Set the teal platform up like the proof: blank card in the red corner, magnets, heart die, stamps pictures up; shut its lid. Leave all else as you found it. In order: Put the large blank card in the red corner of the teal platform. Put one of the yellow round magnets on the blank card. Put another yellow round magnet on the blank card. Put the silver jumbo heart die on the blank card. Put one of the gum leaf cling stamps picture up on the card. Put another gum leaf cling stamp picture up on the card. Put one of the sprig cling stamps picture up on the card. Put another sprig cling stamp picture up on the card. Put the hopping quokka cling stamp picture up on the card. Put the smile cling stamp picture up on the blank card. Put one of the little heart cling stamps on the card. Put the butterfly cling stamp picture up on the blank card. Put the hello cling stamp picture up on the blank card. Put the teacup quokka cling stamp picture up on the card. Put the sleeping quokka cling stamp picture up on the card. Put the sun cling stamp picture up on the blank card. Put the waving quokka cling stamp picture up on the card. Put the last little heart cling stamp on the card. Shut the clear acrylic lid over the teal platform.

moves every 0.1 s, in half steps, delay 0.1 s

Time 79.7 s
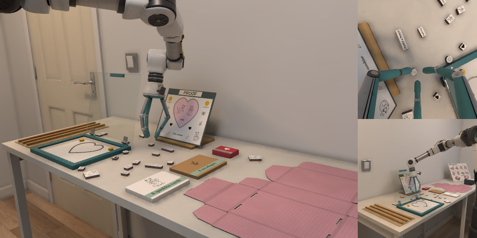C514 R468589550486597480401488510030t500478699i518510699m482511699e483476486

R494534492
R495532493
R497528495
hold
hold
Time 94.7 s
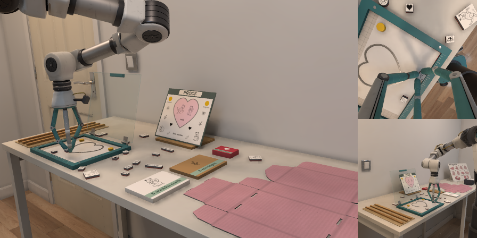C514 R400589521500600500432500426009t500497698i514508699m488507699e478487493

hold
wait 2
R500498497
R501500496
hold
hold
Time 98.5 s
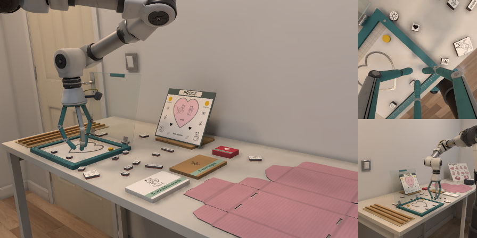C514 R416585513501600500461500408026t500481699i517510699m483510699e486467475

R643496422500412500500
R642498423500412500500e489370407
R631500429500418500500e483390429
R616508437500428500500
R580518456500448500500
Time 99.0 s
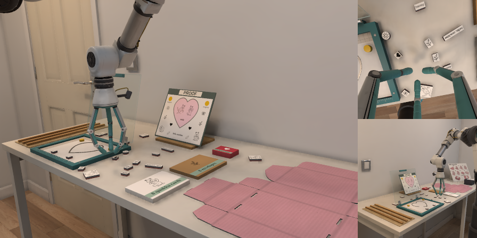C514 R445585497500600500520500402026t500481699i517510699m483510699e485442457

R548526473500468500500
R518522489
R504514496
hold
hold
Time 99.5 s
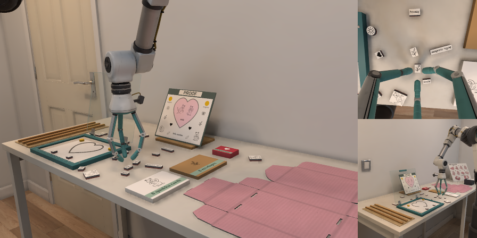C514 R454589493499600500538500407026t500481699i517510699m483510699e484440458

hold
hold
hold
R494498500
hold
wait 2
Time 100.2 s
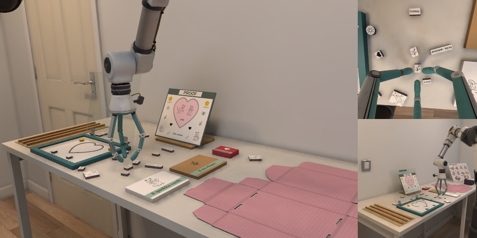C514 R453589493500600500538500407026t500481699i517510699m483510699e484440458

R496506499501500499500t500497500i502501500m498501500
R496514499
R496526499i502501500
R497532500
R497532500
R499528499
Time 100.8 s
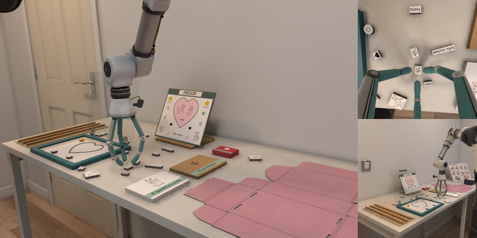C514 R453593493500600500538500407031t500478700i519511699m481511700e485444459

hold
R497508497
hold
hold
hold
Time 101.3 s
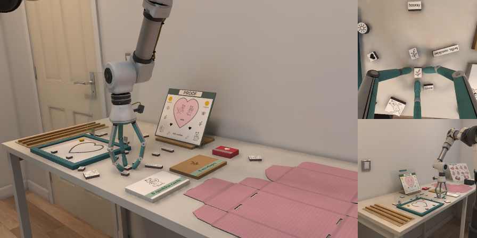C514 R453597493500600500538500407031t500478700i519511699m481511700e486447461

R497500500t500503500i498499500m502498500
Rt500505500i496497500m504497500
Rt500505500m504498500
Rt500505500i496497500m505498500
Rt500505500i496498500m505498500
Rt500501500i499500500m504497500
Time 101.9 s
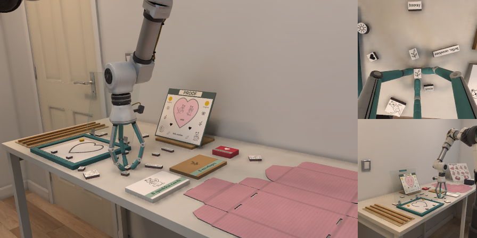C514 R453597493500600500538500407019t500484700i515508700m487508700e486447461

Rt500501500i498499500m501499500
Rt500506498i493496498m505497498
Rt500508498i492495497m507496497
R497496497t500507498
R497484497t500505498i494495497m505497498
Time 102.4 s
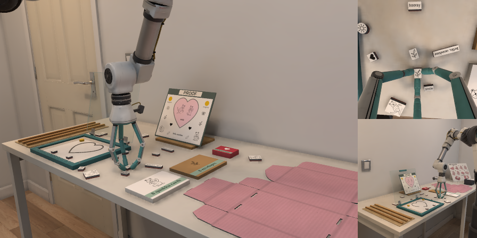C514 R453597493500600500538500407017t500486700i514509700m488507699e486447461

R493466502t500504499i495495498
R475444515500502500500m504498499
R449430535500504500500
R415440561500506500500
R388462582500506500500
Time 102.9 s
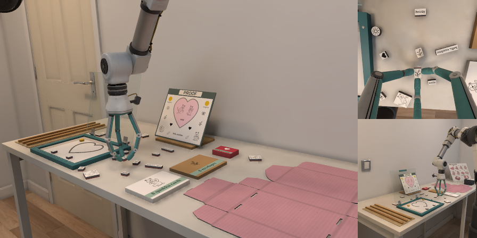C514 R447587498500600500536500407017t500485700i514508700m488507700e485443459

R372482595500508500500
R369494600500508500500
R376500596500508500500
R388506582500506500500
R420516559501506499500
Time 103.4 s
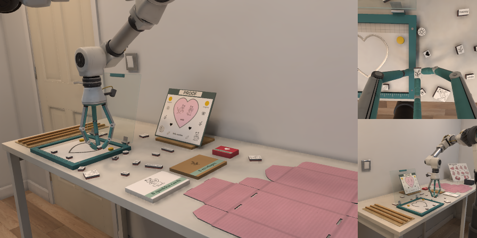C514 R422586517500600500531500405017t500485700i514508700m488507700e486467476

R449524535
R475520515
hold
hold
hold
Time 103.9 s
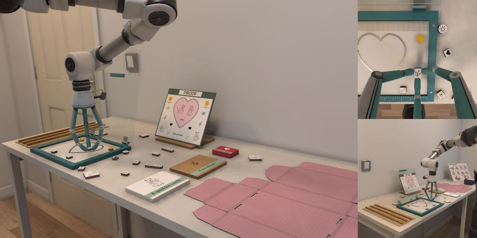C514 R416589522501600500530500405017t500485700i514508700m488507700e484476483

hold
R500498497
R500500497
R500508497499504501500
R500516497499508501500
R500522497499508501500
R500524497
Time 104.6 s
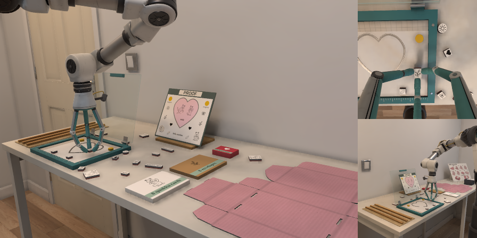C514 R416591522500600500527500404017t500485700i514508700m488507700e484476483

R500520497
R499514499
hold
hold
R497498497
